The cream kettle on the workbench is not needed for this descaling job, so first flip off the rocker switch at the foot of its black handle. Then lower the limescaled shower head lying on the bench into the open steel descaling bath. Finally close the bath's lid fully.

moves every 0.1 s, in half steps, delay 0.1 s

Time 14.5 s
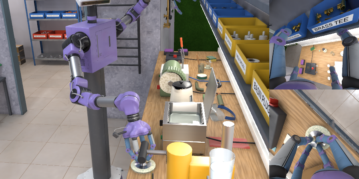C522 R505708557520593468525526593022t500480680i522500680m500521680r479500679 L601566889579555529542487410196t500610679i610500679m500390679r390500679

Rt500500499i501500499m500499499r506500500
Rt500508496i491500496m500490495r508500496
Rt500520490i476500487m500476486r522500486
Rt500524486i470500482m500469480r528500480
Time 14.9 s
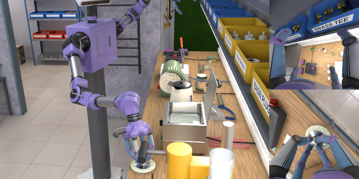C522 R505708557520593469525526593021t500480680i521500679m500520680r481500680 L601566889579555529542487410196t500610679i610500679m500390679r390500679

hold
Rt500525485i469501480m501466477r531499478
R500504500498500500500t500527482i466501476m501463473r535499474
Rt500530480i463501473m501460470r538499470
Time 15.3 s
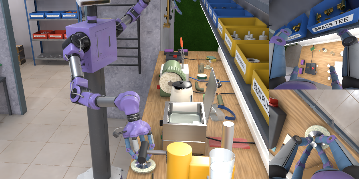C522 R504708557520593469525526593018t500481679i519499678m499519679r482500679 L601566889579555529542487410196t500610679i610500679m500390679r390500679

hold
hold
R500496498m502461471
R502482500
R502454500
